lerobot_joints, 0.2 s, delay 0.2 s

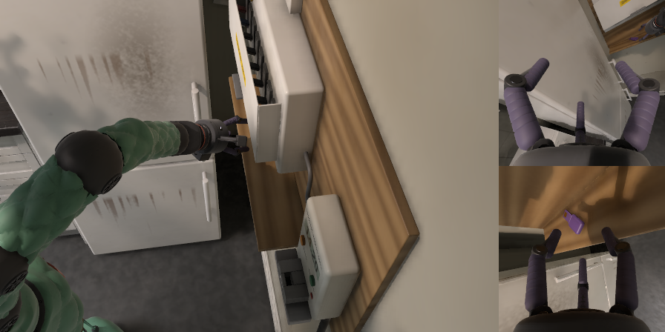R joints 0 16 49 78 46 -29 156, 702 -213 53, 79 -16 -59, -45 -80 -39, 69. L joints 66 -35 16 130 79 85 45, 334 341 381, 90 -42 -7, -43 -90 -11, 102. Torso joints 413. Camera 60 -712 1032, 48 35 -81, 60 -80 1
{"right_j1.pos": 0.2, "right_j2.pos": 15.7, "right_j3.pos": 49.4, "right_j4.pos": 77.6, "right_j5.pos": 46.5, "right_j6.pos": -29.1, "right_j7.pos": 155.9, "right_grip.pos": 68, "left_j1.pos": 66.4, "left_j2.pos": -35.3, "left_j3.pos": 15.8, "left_j4.pos": 130.2, "left_j5.pos": 79.0, "left_j6.pos": 84.6, "left_j7.pos": 45.0, "left_grip.pos": 100, "t1.pos": 413.1}

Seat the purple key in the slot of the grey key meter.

{"right_j1.pos": 0.4, "right_j2.pos": 22.4, "right_j3.pos": 50.0, "right_j4.pos": 68.8, "right_j5.pos": 41.8, "right_j6.pos": -30.3, "right_j7.pos": 160.1, "right_grip.pos": 68, "left_j1.pos": 66.6, "left_j2.pos": -35.3, "left_j3.pos": 15.8, "left_j4.pos": 130.2, "left_j5.pos": 79.0, "left_j6.pos": 84.9, "left_j7.pos": 44.9, "left_grip.pos": 100, "t1.pos": 413.1}
